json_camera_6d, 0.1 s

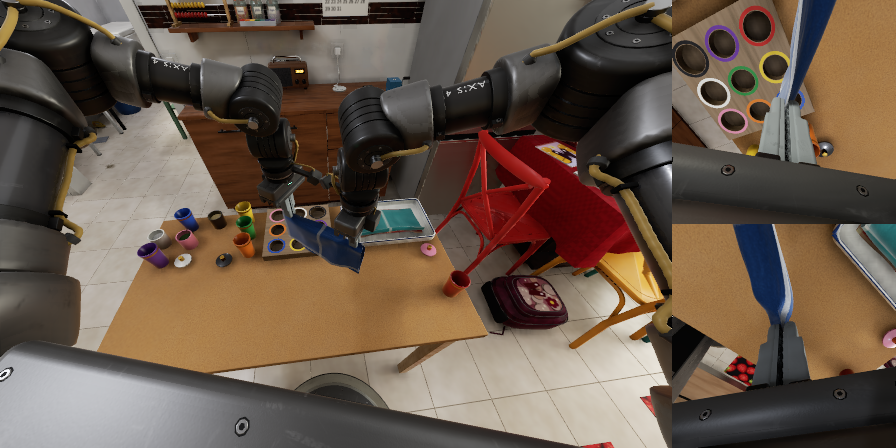R 44 39 529, 1 63 78, 50 -68 54, 2. L -123 -34 592, 1 63 78, -49 68 -54, 2. Base. Camera 633, 0 -65 -76
{"right": {"position": [0.044, 0.039, 0.529], "rotation": [-0.868, -0.381, 0.318, 0.497, -0.680, 0.539], "gripper": 0.002}, "left": {"position": [-0.123, -0.034, 0.592], "rotation": [0.871, 0.376, -0.318, -0.492, 0.682, -0.542], "gripper": 0.002}, "base": [0.000, 0.000, 0.000]}

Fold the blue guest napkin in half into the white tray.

{"right": {"position": [0.081, 0.028, 0.545], "rotation": [-0.919, -0.309, 0.246, 0.395, -0.740, 0.544], "gripper": 0.000}, "left": {"position": [-0.091, -0.029, 0.593], "rotation": [0.921, 0.303, -0.245, -0.390, 0.741, -0.547], "gripper": 0.000}, "base": [0.000, 0.000, 0.000]}
